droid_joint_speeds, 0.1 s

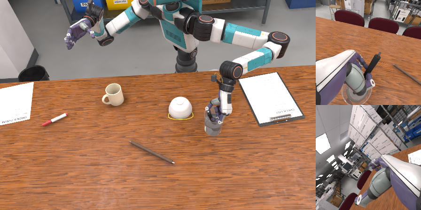R joints 60 31 -15 127 -140 67 -71, 583 -86 390, 41 91 -4, 91 -41 2, 93, tips 15 -10 122, 21 103 119, 4 105 123, -13 105 119, -28 101 98. L joints 112 120 -92 131 68 -64 104, 394 499 146, 55 -40 -73, -30 -91 27, 0, tips 17 -34 104, 18 -63 105, 7 -32 70, -8 -29 64, -17 -31 56. Torso joints 237. Camera 994 935 1165, -38 -50 -78, -71 69 -10

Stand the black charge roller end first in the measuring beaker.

[0.00, 0.00, 0.00, 0.00, 0.00, 0.00, 0.00, 0.00, 0.000, 0.000, 0.000, 0.000, 0.000, 0.000, 0.000, 0.000, 0.000, 0.000, 0.000, 0.000, 0.000, 0.000, 0.000, 0.00, 0.00, 0.00, 0.00, 0.00, 0.00, 0.00, 0.96, 0.000, 0.033, 0.010, -0.010, -0.048, -0.001, 0.000, 0.000, 0.011, -0.001, 0.000, 0.019, -0.010, 0.000, 0.007, 0.000]
